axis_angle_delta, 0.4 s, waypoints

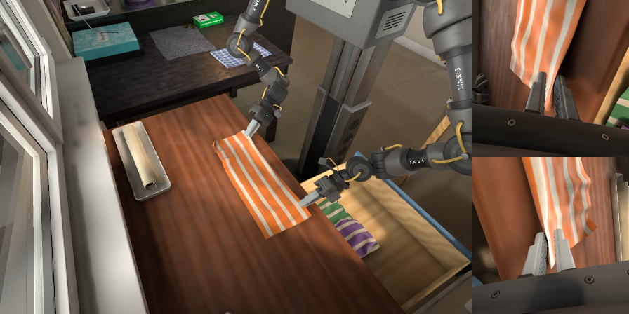R 338 -67 824, 78 20 -60, 61 -2 79, 13. L 356 316 823, 77 -18 -61, -62 3 -79, 13. Camera 783 602 1606, -32 -57 -76, -86 51 -1

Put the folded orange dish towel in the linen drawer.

right position: -0.5 -0.1 0.4; gripper: 1.3
left position: -0.5 0.1 0.4
